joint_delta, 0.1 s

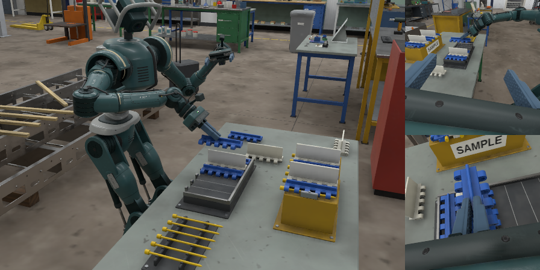R joints 74 72 -78 117 39 -54 -120, 555 -320 173, 81 1 -59, 1 -100 0, 5. L joints 17 40 24 115 -57 88 -51, 374 248 319, 18 -98 -11, -96 -16 -22, 110. Torso joints 408. Base. Camera 953 -1581 709, -31 87 -37, 94 34 2

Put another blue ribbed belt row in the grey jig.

R477529493441512583457495 B500500500
